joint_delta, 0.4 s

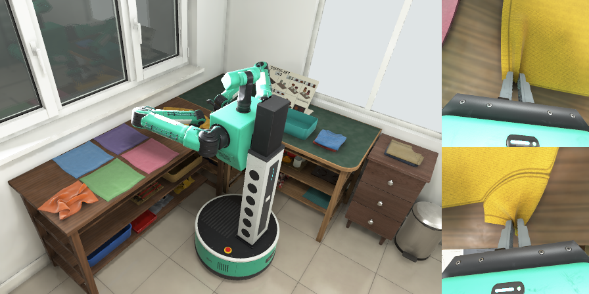R joints 109 53 -124 138 -112 65 -101, 435 -214 776, 26 4 -96, 17 -99 0, 10. L joints 95 17 -108 126 59 -89 123, 459 25 777, 46 9 -88, 18 -98 0, 11. Torso joints 480. Base. Camera -759 1210 1963, 49 -63 -60, -76 -64 5

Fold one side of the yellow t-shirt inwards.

R497496501499498499504497 L497494501492500501500497 B500500500
